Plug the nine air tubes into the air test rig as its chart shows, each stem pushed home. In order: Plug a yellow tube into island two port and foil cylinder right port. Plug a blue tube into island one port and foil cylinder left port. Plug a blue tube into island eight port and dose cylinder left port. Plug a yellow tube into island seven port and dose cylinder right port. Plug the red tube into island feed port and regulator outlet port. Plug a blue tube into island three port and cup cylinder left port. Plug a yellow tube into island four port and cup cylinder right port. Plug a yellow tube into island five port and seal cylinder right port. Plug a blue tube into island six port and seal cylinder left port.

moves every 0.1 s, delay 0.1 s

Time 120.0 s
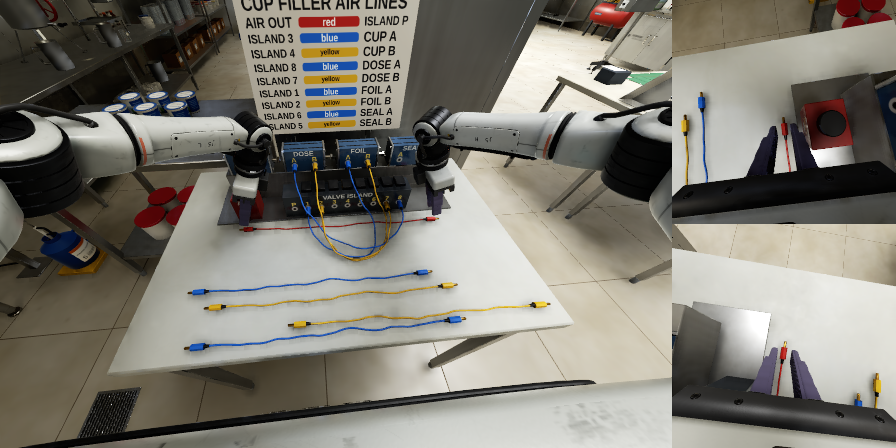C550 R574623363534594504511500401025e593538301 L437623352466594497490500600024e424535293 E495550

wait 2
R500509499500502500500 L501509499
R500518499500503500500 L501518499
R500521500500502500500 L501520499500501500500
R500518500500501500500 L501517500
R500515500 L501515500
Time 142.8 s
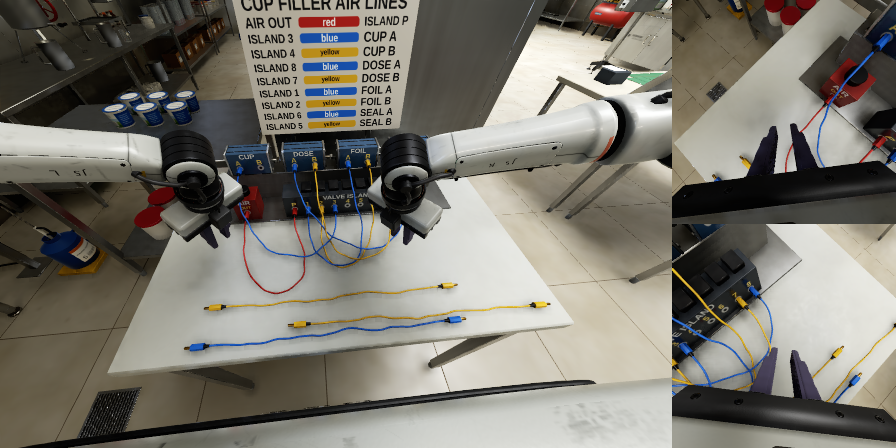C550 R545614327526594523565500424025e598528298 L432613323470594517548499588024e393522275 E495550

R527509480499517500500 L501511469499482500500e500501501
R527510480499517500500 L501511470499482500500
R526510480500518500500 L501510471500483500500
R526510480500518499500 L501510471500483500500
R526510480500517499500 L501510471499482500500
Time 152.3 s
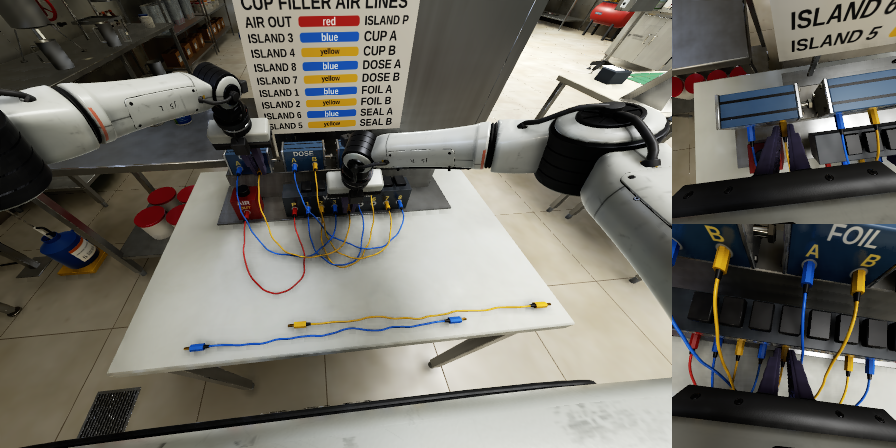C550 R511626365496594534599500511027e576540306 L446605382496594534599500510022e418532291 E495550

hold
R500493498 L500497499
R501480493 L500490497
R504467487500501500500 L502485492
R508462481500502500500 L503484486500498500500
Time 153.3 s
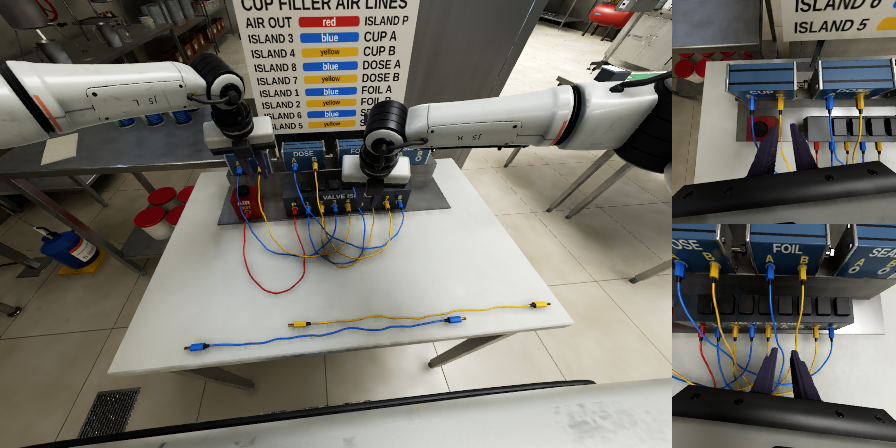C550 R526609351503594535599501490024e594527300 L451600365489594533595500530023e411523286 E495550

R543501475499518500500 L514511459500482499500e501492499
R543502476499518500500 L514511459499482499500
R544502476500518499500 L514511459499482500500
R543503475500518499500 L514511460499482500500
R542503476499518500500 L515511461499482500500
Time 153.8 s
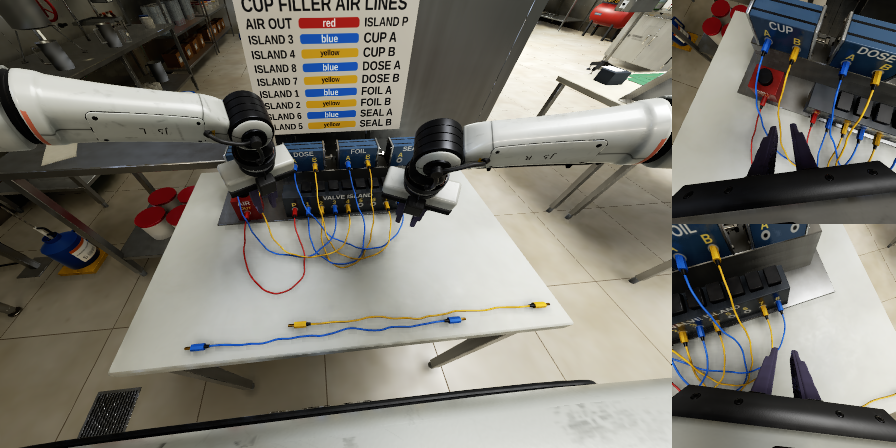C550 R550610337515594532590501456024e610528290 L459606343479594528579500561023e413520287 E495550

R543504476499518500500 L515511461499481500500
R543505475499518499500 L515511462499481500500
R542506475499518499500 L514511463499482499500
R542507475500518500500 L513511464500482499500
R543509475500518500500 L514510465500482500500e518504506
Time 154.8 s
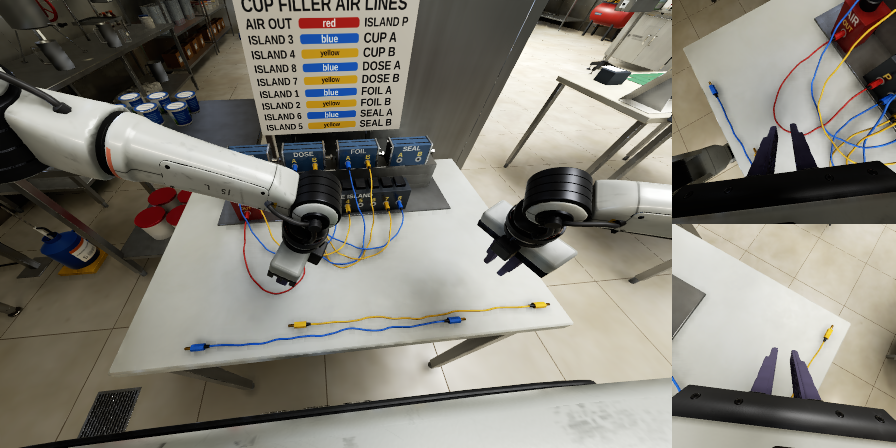C550 R598618309531594514540501409024e637537254 L475618302466594508521500598023e430526293 E495550

R540510476499517499500 L514510469499483499500
R536509478499516499500 L513509470499485499500
R529507482500513500500 L511508475500487500500
R522505487500509500500 L508505483500491500500
R513503492500505499500 L504503490500495500500
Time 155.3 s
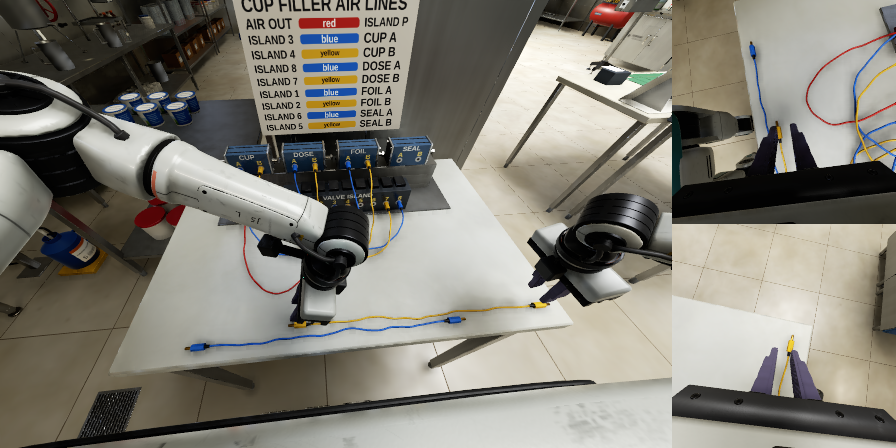C550 R617623298533594504513500401024e640541237 L482623287466594498492500600023e437531295 E495550

hold
hold
R500500500
hold
hold
hold
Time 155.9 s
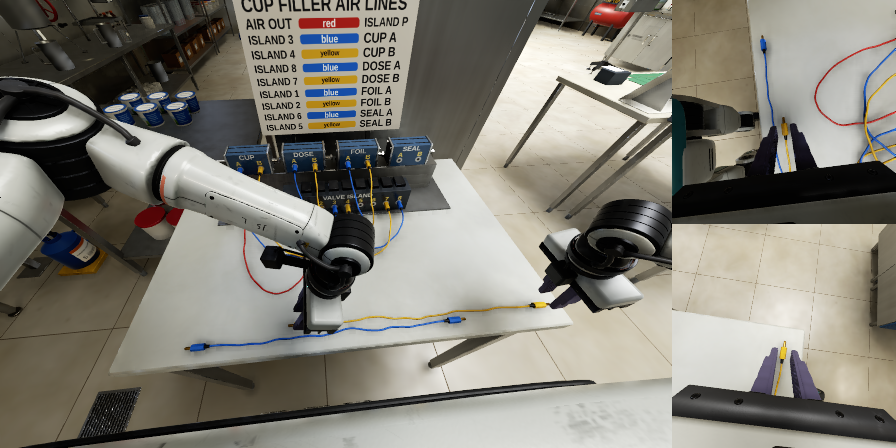C550 R620624296535594504510500401024e640541236 L483624285466594497490500599023e437531295 E495550

hold
R500509500500501500500 L501508500500501500500
R501518500 L500516500500502500500
R501520501500501501500 L500518500500502500500
R500517500 L500517500
R500514500 L500515500
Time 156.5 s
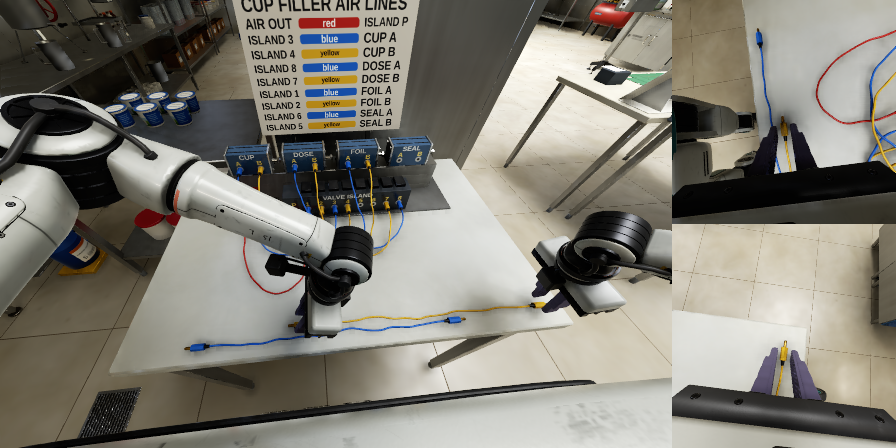C550 R620632296534594503508500400024e640541239 L483631285466594497492500600023e439535295 E495550

R500512500 L500512500
R500507500 L500506500500501499500
L500502500
L500500500500500500500
R499500500500500500476 L500500500500500500476
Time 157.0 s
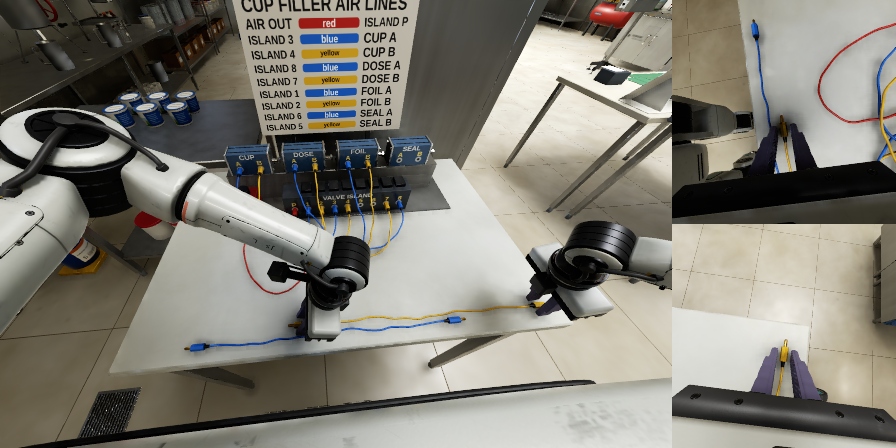C550 R620635296534594503508500400024e640541240 L483634285466594498493500600023e439537295 E495550

L500500500500500500500
R500500500 L500500500
hold
hold
hold
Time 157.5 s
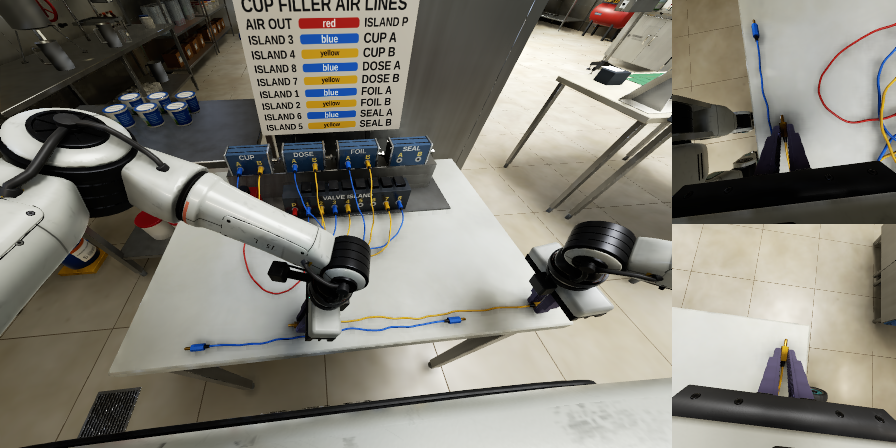C550 R620635296534594503508500400013e640541240 L483634285466594498493500600012e439537295 E495550

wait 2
R498489502500496500500 L502489502500503500500
R495477506500492499500 L504478506501508499500
R491473512499488499500 L507473511501512499500
R487474520499485499500 L510474516501514499500
R486476522499485499500 L511477518502514499500
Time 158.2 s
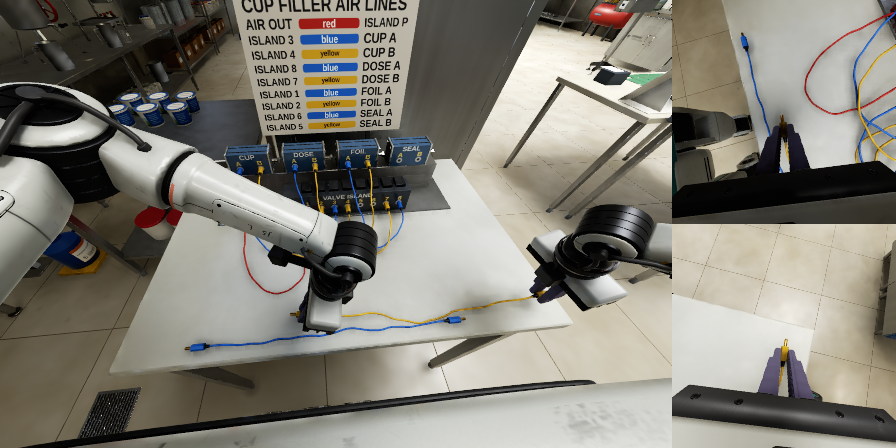C550 R616624302534594508526499403013e640541241 L486623290468595505509498600012e439530295 E495550

R487478521500486500500 L510480516502513499500
R489484516500490500500 L508484511501510499500
R493489510500494500500 L506489507501507499500
R497495505500497500500 L503495505
L501499502500501500500
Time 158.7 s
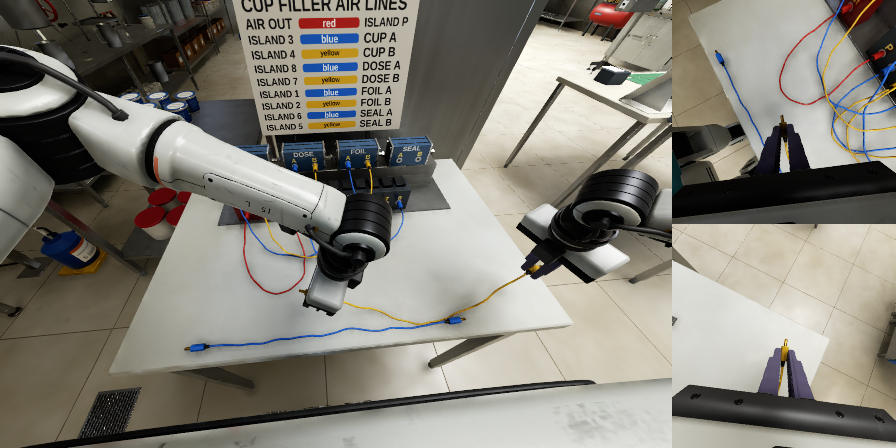C550 R611616309532594513542499409013e639539245 L490616295471595512526496597012e440525294 E495550

L500500500
R500500500
hold
hold
hold
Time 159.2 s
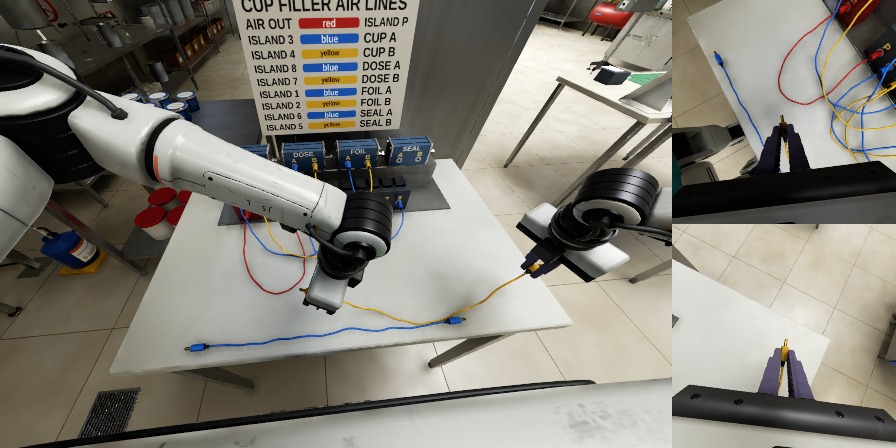C550 R611616309532594514542499409013e639539245 L490616295471595512526496596012e440525294 E495550

R494490510500495500500 L505490507501505500500
R487479520500489499500 L510479515501510499500
R482471527499486499500 L514472521501513498500
R479468532499484499500 L516470524502516498500
R476470535500482499500e489485528 L519472527502517499500
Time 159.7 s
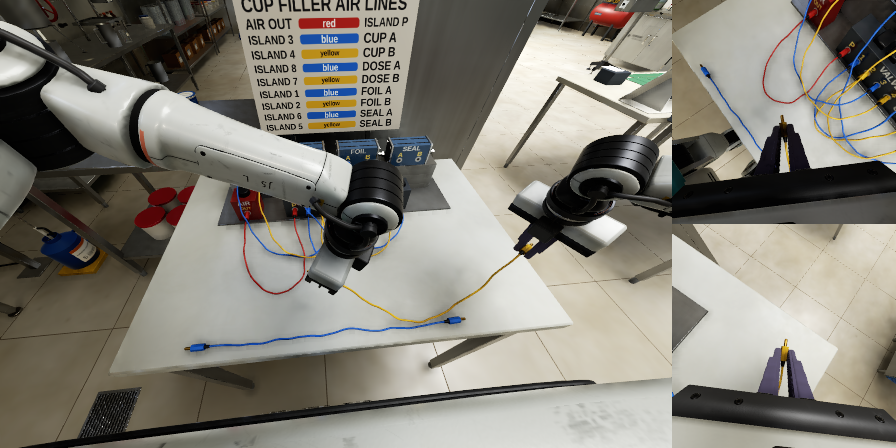C550 R604604320530593519559497420013e636536255 L496604304476595519544493589012e440520293 E495550

R475474537500482500500 L521478530502517499500e506489497
R475479538500483500500 L520486529503517498500
R474487537499483500500 L519493528503517498500
R474492537500482499500 L520499528502517498500
R473495539500482499500 L521502528502517498500
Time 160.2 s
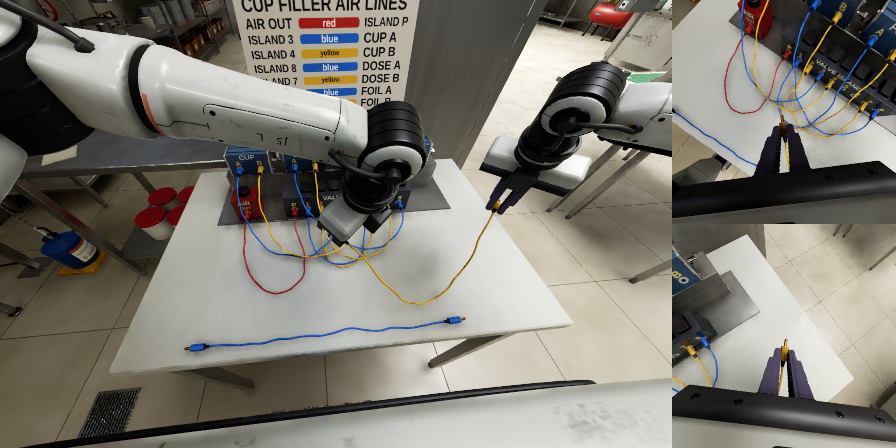C550 R589594341523594527583496444013e628528271 L507597320486595529571489570012e443518292 E495550

R472498539500482499500 L522506529503518498500
R471499540500482500500 L522508530503518497500
R473500540501482500500 L520510529502517497500
R475502539501482500500 L518513529502517498500
R478505538500482500500 L516518530503517498500
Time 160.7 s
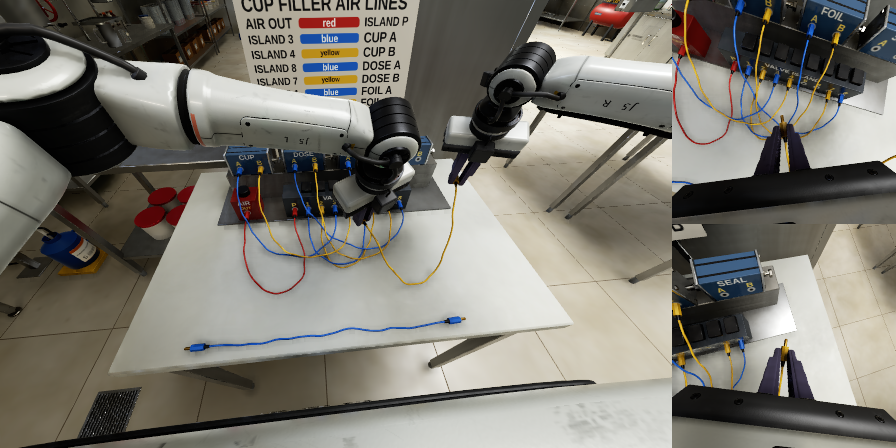C550 R574594363514594532597494476013e615527286 L518602336501594534589484542012e447525294 E495550

R482507537500483500500 L513524532503516498500
R488511535501484499500 L508531532502515498500
R493515533501485499500 L503536531502515498500
R496515528501488500500 L500535528502513498500
R497513522501491500500 L499529523502509498500
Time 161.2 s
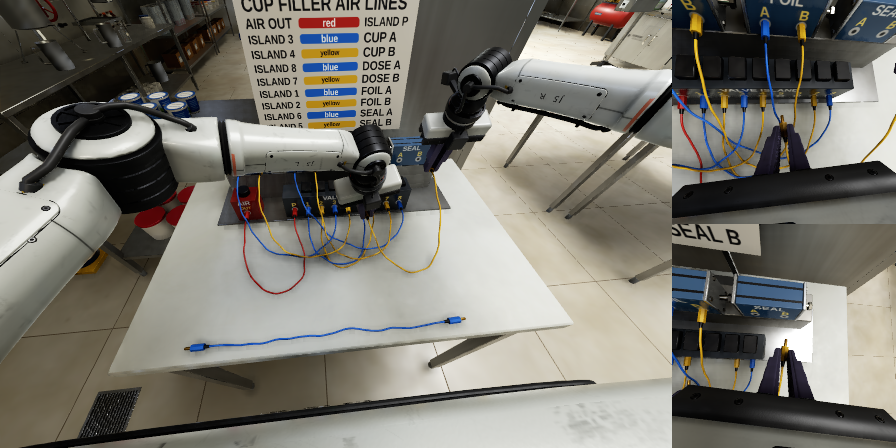C550 R567600382504594534600493505013e604531295 L522619353514593535597480514012e449539295 E495550

R499512518500495500500 L498521517501505499500
R500511514 L498514513
R500506508501500500500 L499508508
hold
hold
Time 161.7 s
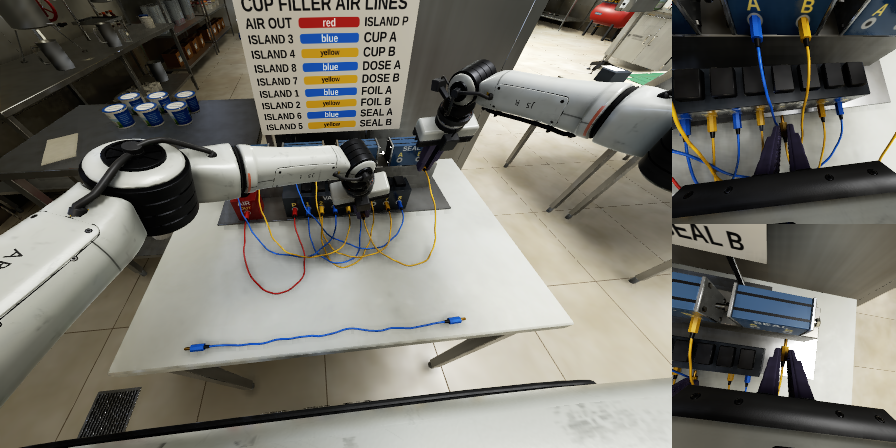C550 R566605388503594535599493510013e599534298 L521626360516592535597479510012e451544295 E495550

hold
hold
hold
R500500500
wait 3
R499500504 L500499504
R499500508 L500499508
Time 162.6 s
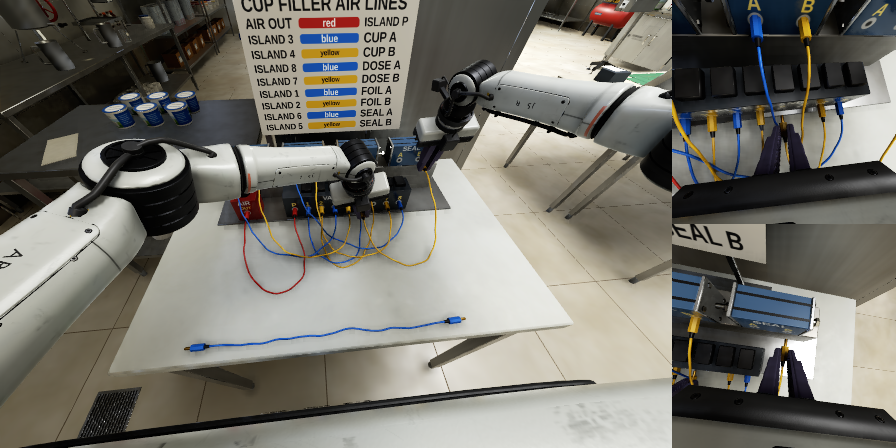C550 R566605389503594535599493510013e598534299 L521626360516592536597479510012e451545295 E495550

R499500510 L499500510
R498500511 L499500510
R499500512 L499499511
R499500512 L499499513
R499500513 L499500514
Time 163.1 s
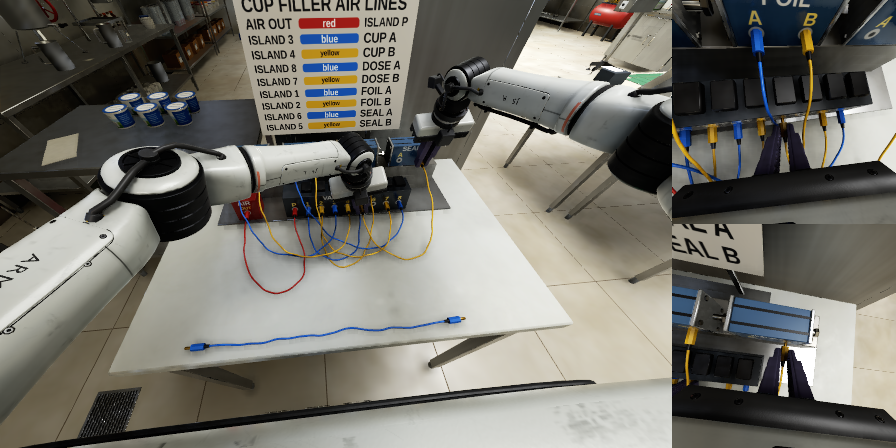C550 R566605394503594534599493510013e592536302 L521626365516593534597480510012e455547294 E495550

R499500513 L499500514
R499500512 L499500513
R499500508
R500500504 L500500504
R500500500 L500500499
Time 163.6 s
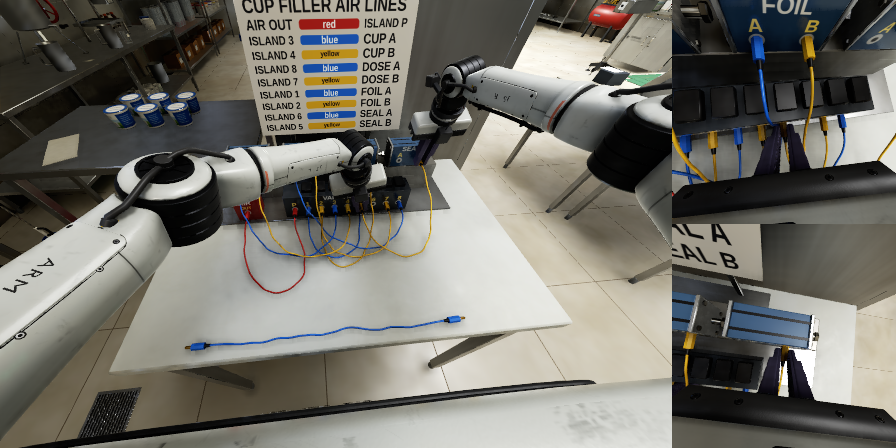C549 R566605395503594533599493510013e590536303 L521626367516593534597480510012e457547294 E495550

R500500499 L500499498
L500499498501500500500
hold
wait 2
R500499499
R500499499500500500515 L500499498499500500514
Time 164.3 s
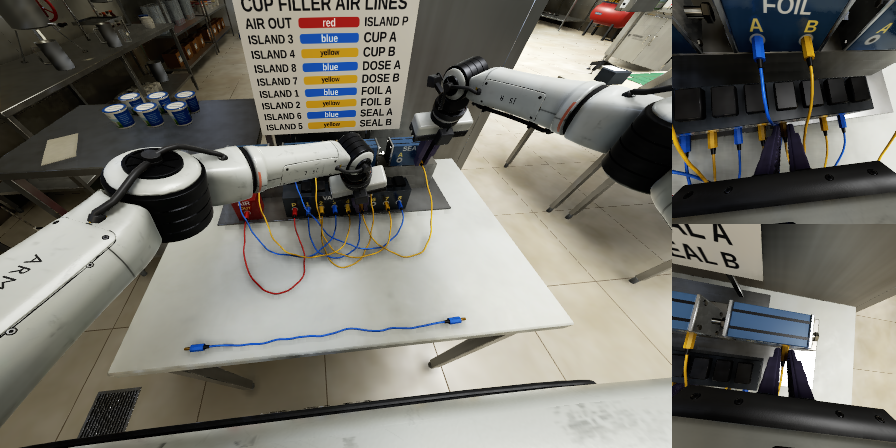C550 R566605394503594535599493510013e592535301 L521626366516592536597479510012e455546294 E495550

R500499499499500500512 L500499498499500500512
hold
hold
hold
hold
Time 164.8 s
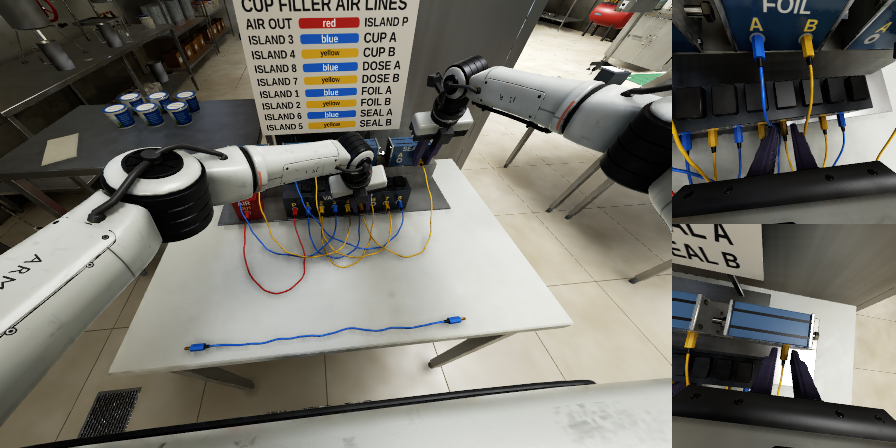C550 R566605394503594534599493510025e591535302 L521626366516592535597479510024e455546294 E495550

R500494496 L498493496
R499482489 L494481490
R500480479501503500500 L486476483500496500500
R500490469501510500500 L477482475499489501500
R501502462500515501500e524489485 L470489470498484502500
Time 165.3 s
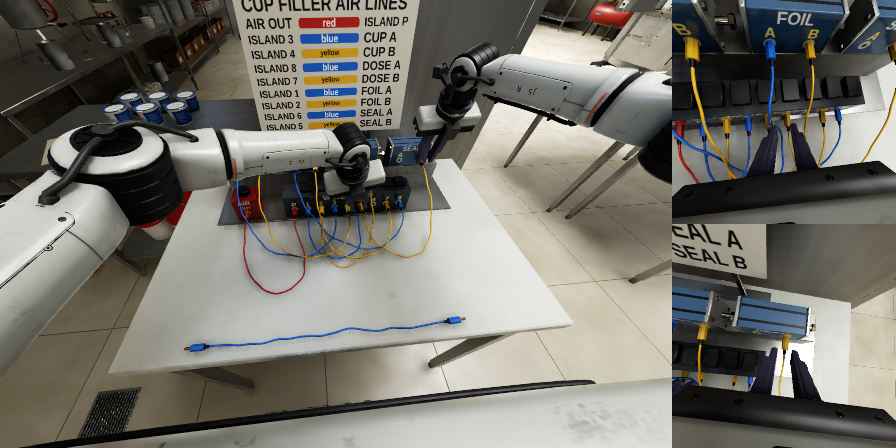C550 R566598385506593535600493503025e600531297 L515617358513592537596480518024e444538295 E495550

R501508458500517501500e522494486 L465493467497483502500
R502511455500518501500e521499486 L463494465497482502500
R501512454500518501500e518499487 L463494465497481502500
R502512454499518501500e514499489 L463496464497481502500
R502511455499518501500 L463496464497482502500
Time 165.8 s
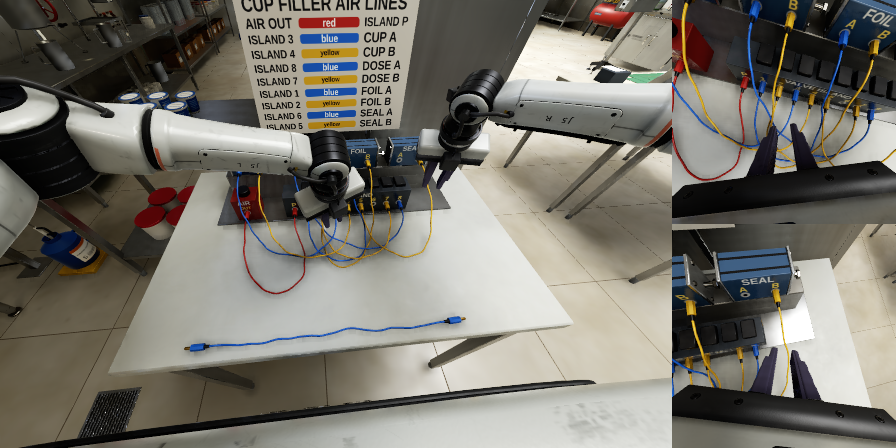C550 R567604361516593533595495470025e611529289 L495613339498594535585483550024e428529293 E495550

R501511455500518501500 L463496464497482503500
R501512455500518501500 L463498464497481503500
R501513455499518501500 L463500465497481502500e482492493
R501512456499518501500 L463501464496482502500
R500511458499518501500 L463503463496482503500
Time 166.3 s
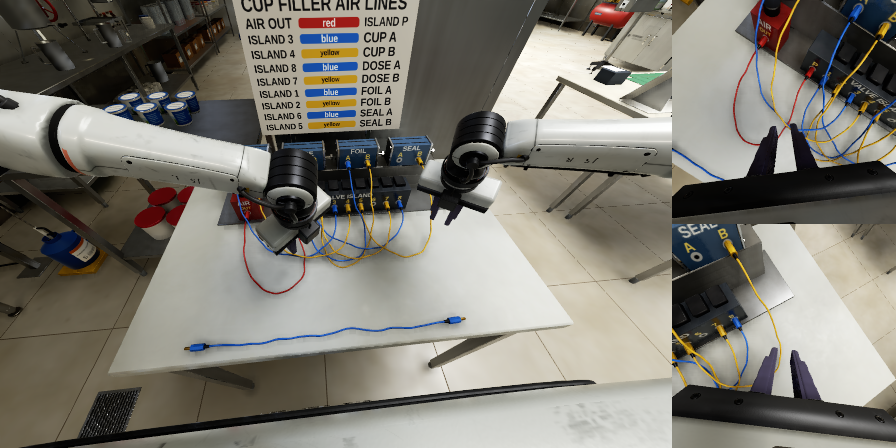C550 R567610336524593527579497439025e617531285 L475612319484595527563489577024e416524289 E495550

R500511460500518500500 L463505463497481503500
R501511462500517500500 L464507464497481502500
R500511462500517501500 L464509464497481502500
R500511461500518501500e501502500 L464510463497482503500
R500511461500518501500 L465510463497482502500
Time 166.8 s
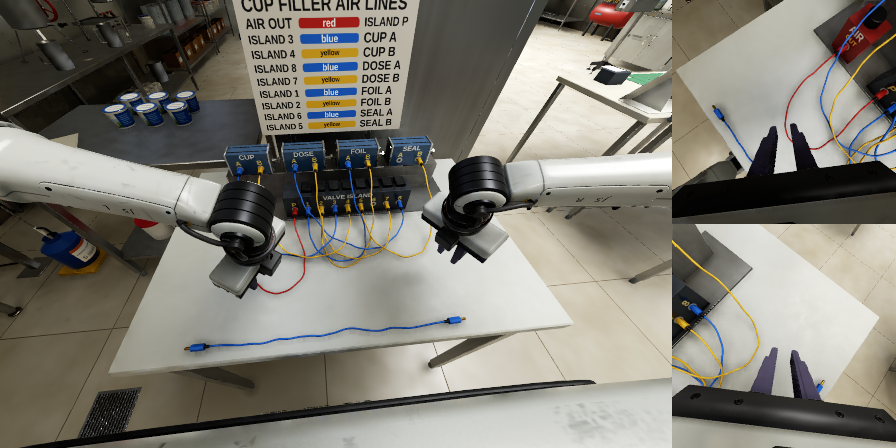C550 R568616314530593519554499416025e618534284 L455616299473595515533494594024e404525283 E495550

R500511462499518501500 L465511463497482502500e477504486
R499511462499518501500 L465511463498482502500
R500510464500517500500 L467510465498482502500
R500510466500516500500 L469509467497484502500
R499508472500513501500 L475507474498487502500
